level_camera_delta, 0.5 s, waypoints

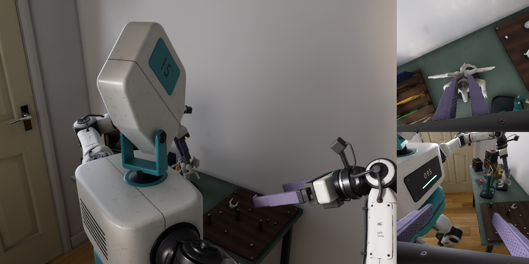R 182 461 739, -70 48 53, 67 18 72, 128. L -61 642 1344, 28 93 23, 58 3 -81, 21. Camera 1533, 0 37 93, 100 1 0

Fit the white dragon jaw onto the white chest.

L497509499500500494479
